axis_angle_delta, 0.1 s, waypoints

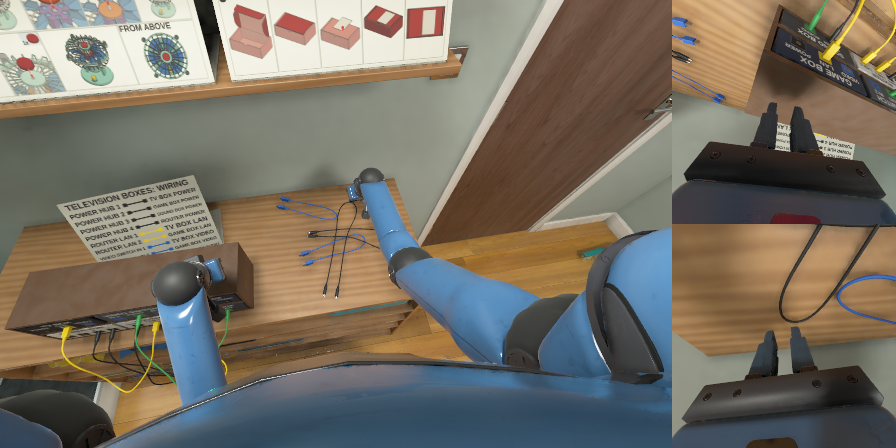R 694 -193 58, 41 5 -91, -10 99 0, 22. L 401 255 226, 45 12 -88, -26 97 0, 22. Base. Camera 98 -12 873, 52 -9 -85, -17 -99 0

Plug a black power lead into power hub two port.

right position: 0.0 0.0 -0.8; rotation: -0.03 -0.05 -1.00 3.0
left position: 0.0 0.0 0.0; rotation: -0.61 0.69 0.39 0.4
base: 0.0 0.0 0.0
